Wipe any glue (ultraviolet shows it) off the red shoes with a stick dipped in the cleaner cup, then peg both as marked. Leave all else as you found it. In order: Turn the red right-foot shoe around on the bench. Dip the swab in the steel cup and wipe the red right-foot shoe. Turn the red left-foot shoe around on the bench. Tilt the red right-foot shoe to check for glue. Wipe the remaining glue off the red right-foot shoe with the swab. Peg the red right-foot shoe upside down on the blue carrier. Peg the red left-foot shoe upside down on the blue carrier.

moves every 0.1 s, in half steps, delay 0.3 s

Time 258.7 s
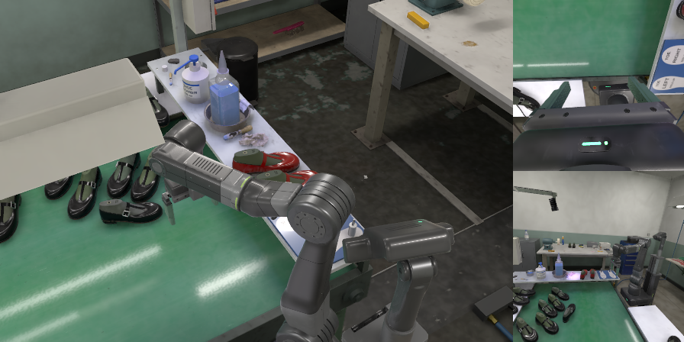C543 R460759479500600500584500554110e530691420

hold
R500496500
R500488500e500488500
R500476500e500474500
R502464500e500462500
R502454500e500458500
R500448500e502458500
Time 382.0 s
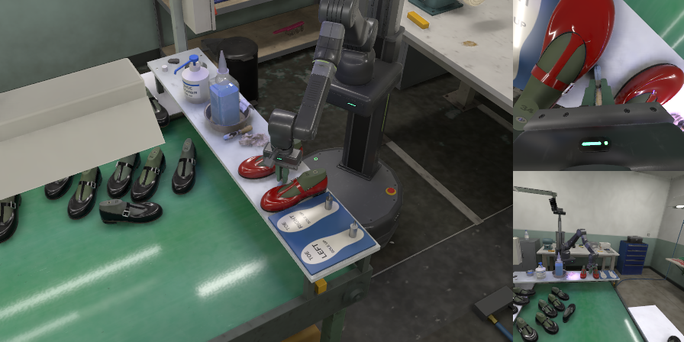C543 R516809557502600503408500538009e557691614

R512498504
R512498504
R514498505
R515500503
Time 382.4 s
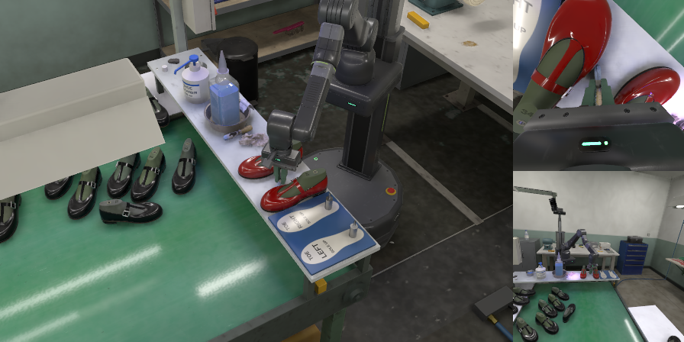C543 R517809557501600503408500538009e557691614

R515500503
R513498502
R513498502
R513498502
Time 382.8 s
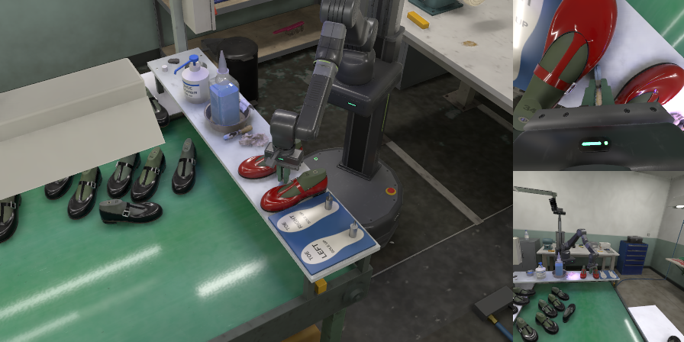C543 R519809558501600504408500539009e559690615

R513498502
R513498502
R513498502
R513498502
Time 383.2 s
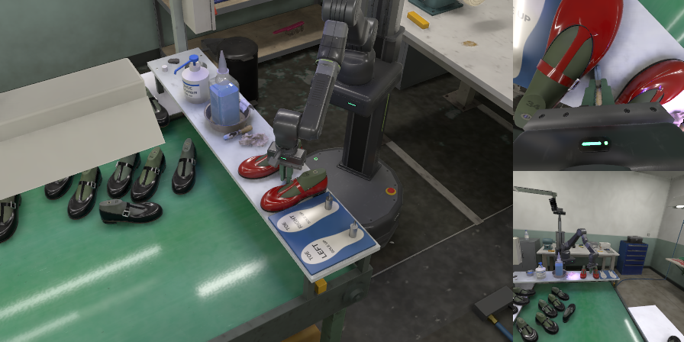C543 R521809559501600504408500539009e560689615

R513498502
R515498503
R516498501
R514498500
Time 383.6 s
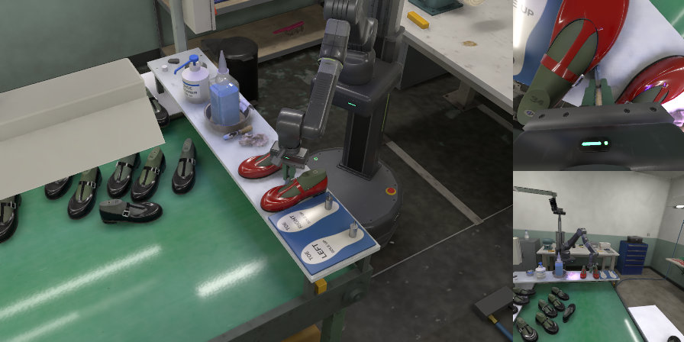C543 R524809560501600504408500539009e561688615

R514498500
R514498500
R514498500
R514498500
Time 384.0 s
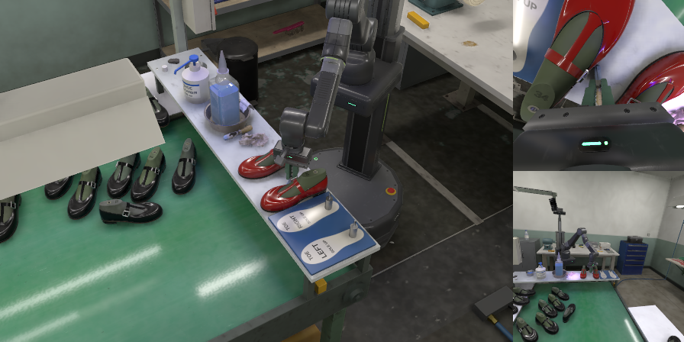C543 R526809560501600504408500539009e562687616

R514498500
R514498500
R514498500
R514496500
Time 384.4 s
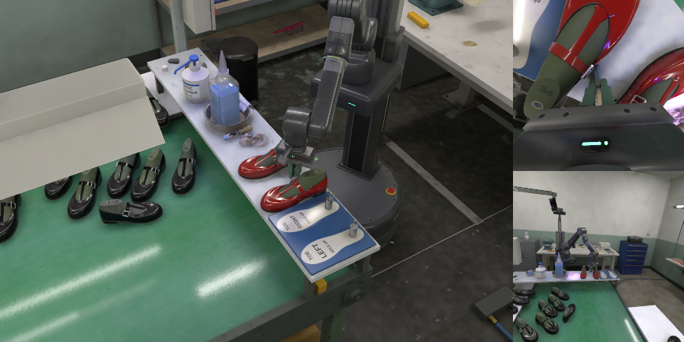C543 R528808561501600504408500539009e563686616

R514496500
R514498500
R514498500
R514496500
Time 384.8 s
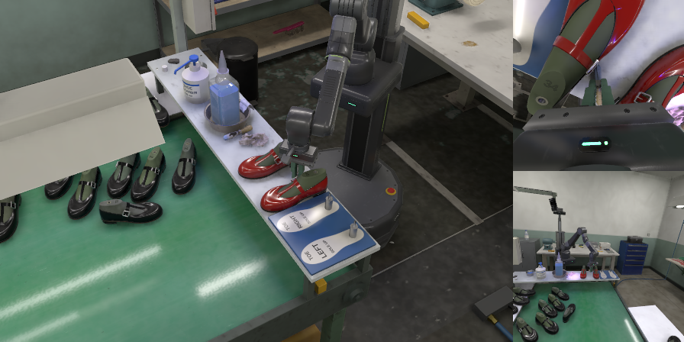C543 R530808561501600504408499539009e565685616

R514496500
hold
hold
hold
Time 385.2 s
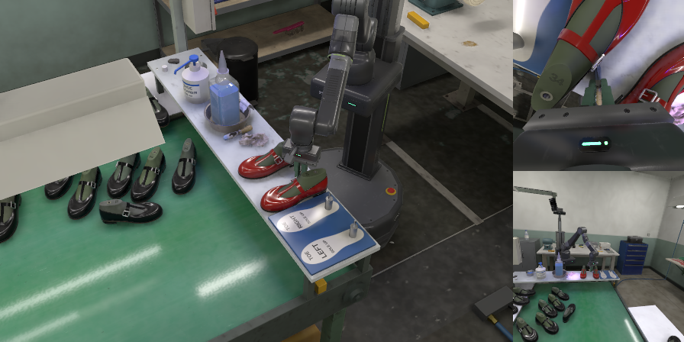C543 R533808562501600504408500539009e566685617

R501484506
R497466515
R498444528497500500500
R501426540496500502500
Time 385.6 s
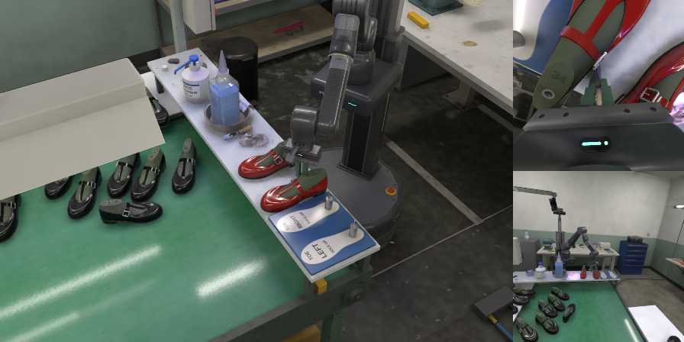C543 R533807562501600504408500538009e566684617

R507412559494496501500
R512404577494492501500
R511402588494490501500
R509406595494488501500
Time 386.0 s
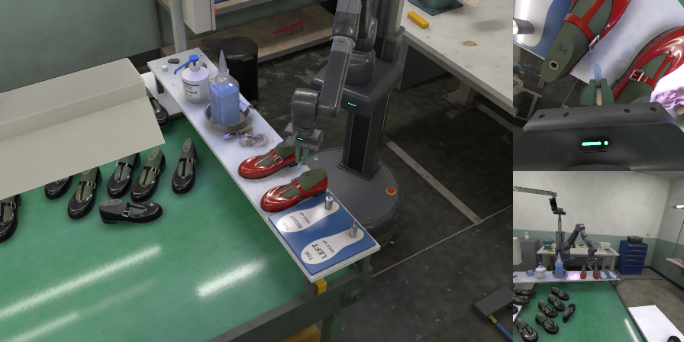C543 R534792570501600500407500537009e569672630

R505412597494486501500
R500414600493486503500
R495418604492488504500
R491422606492488504500
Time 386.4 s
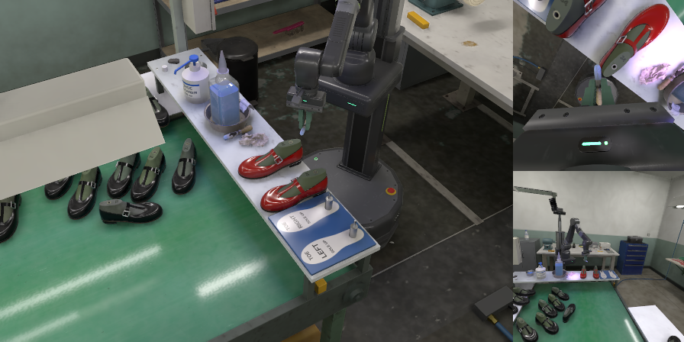C543 R535772590500600495404501529009e575657655

R483426608491490506500
R477432609490492508500
R468440612491494509500
R460446613493498510500
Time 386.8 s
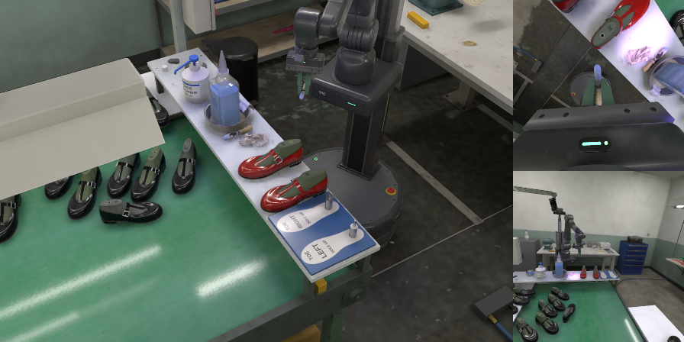C543 R533755612497599488402500520009e583649682

R448456612496502509500
R441464612499504509500
R430476610503508507500
R423486607504510505500
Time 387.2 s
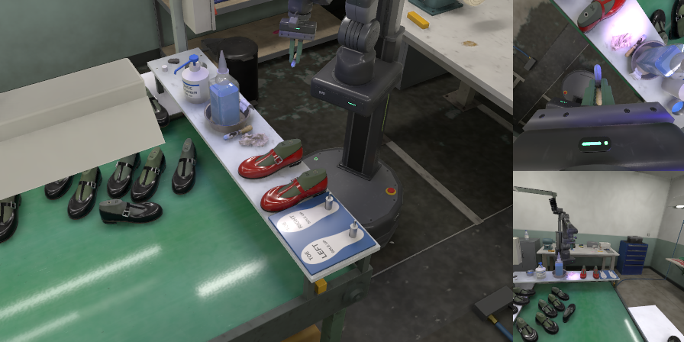C543 R525744637491598481402495518009e595648702

R413498603507508500500
R407510598510506497500
R401522589509504494500
R400530584509502491500
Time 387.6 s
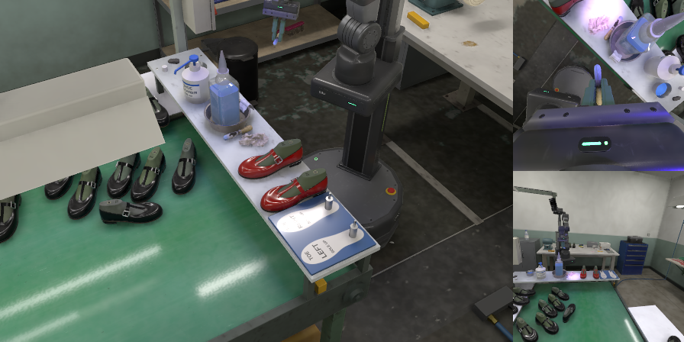C543 R510740660488598483403492523009e597648700

R397538577507498490500
R395546570506496492500
R393552562503492492500
R392558556503490492500
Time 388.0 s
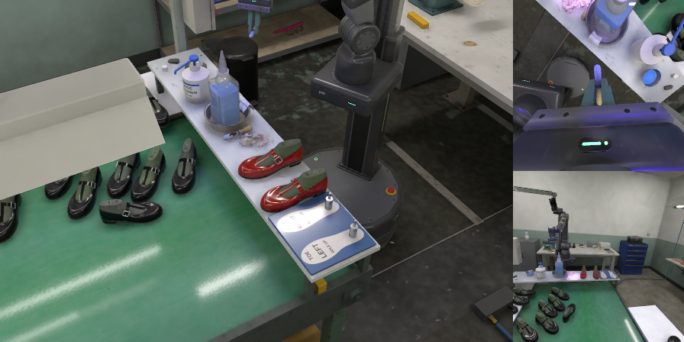C543 R489746678494599488403497524009e576649691

R391564551502488494500
R395566546501488496500
R396570540498486499500
R395574534498486499500
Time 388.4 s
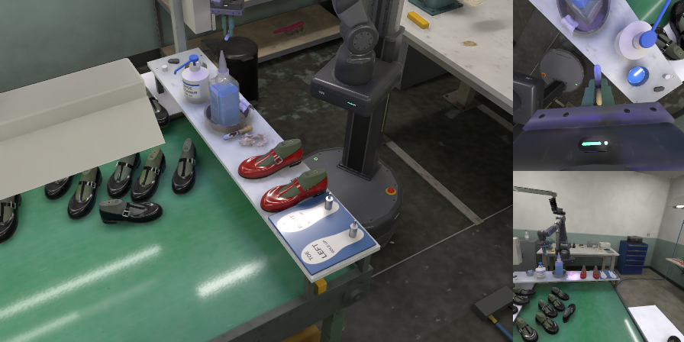C543 R466758690501599489401503517009e548656690

R395578531497484500500
R396580527496484502500
R398582524498484503500
R400586520498484506500
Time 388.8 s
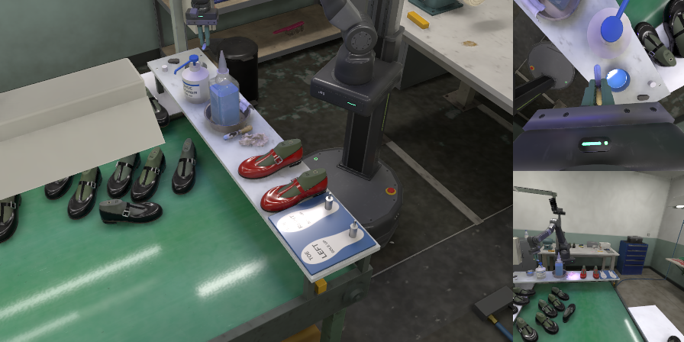C543 R443773698504599488400505505009e522671692

R405590517498486506500
R413588512498488506500
R433580505498490506500
R457568502
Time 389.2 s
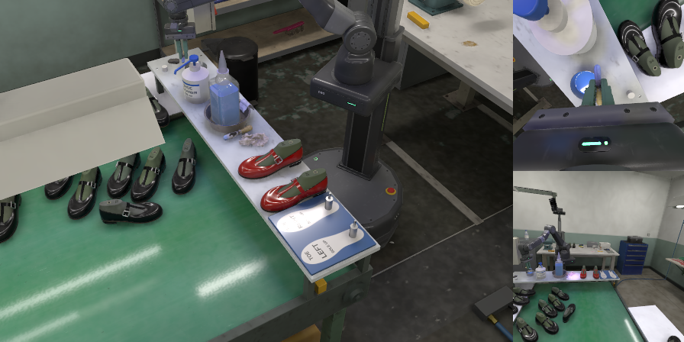C543 R422791703503599486400503494009e502692695

R480552498500498503500
R493542495
R501534496
R502528497
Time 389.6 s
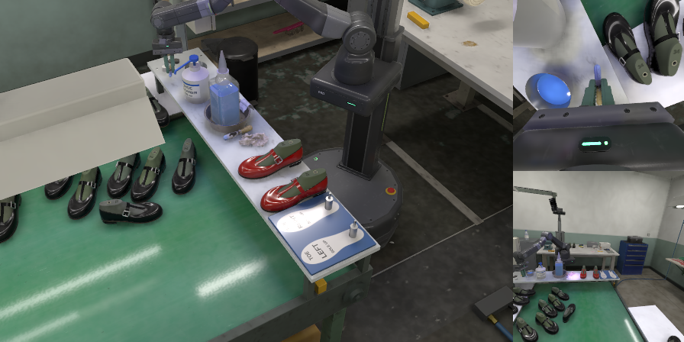C543 R412806703502599486401500489009e493707695

R502516497
hold
hold
hold
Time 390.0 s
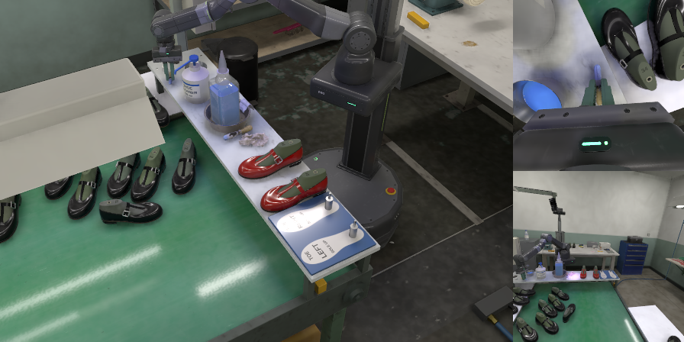C543 R411812703501599486401500489009e491710695

hold
hold
R504498501
R506496499
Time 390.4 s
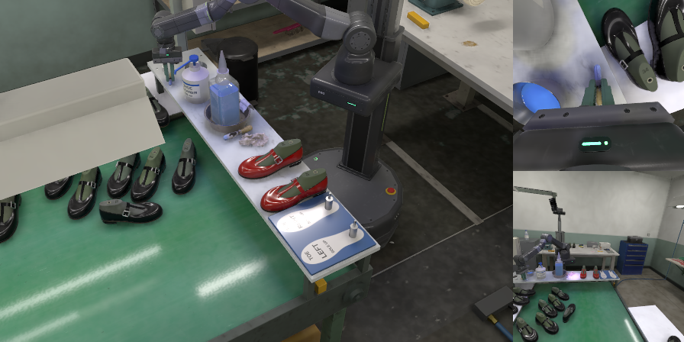C543 R411812702501599486401500489009e491710695

hold
hold
hold
R502498501500500500521
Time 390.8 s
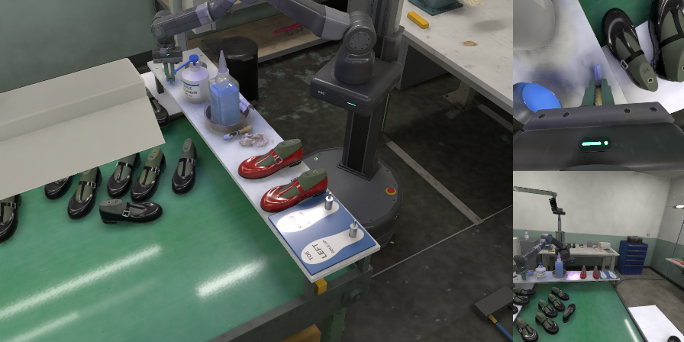C543 R412812702501599486401500489009e491709694

hold
hold
hold
hold
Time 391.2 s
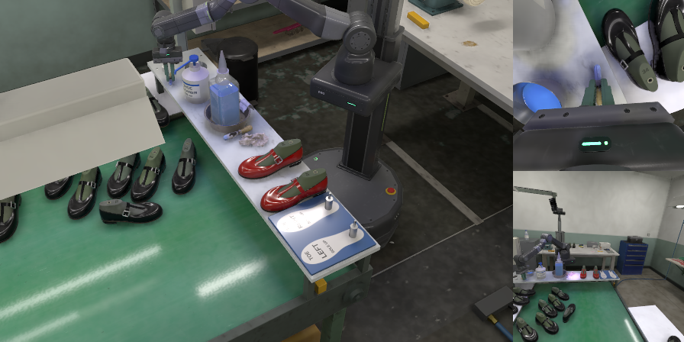C543 R412812702502599486401500489009e491710694

hold
R504492501
R503480502
R502466504
